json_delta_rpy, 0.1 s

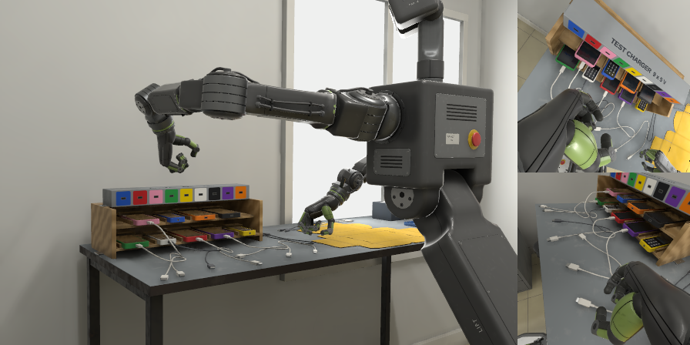R 372 55 43, -35 30 -89, 68 73 -1, 12, tips 17 28 107, 17 66 108, 6 43 75, -10 40 66, -21 39 60. L 472 417 268, -5 -90 -42, -55 -33 77, 12, tips 17 -28 106, 17 -66 107, 6 -43 74, -10 -40 66, -22 -39 60. Base. Camera -751 1051 303, 82 -57 -5, -57 -82 1

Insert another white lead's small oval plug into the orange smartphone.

{}
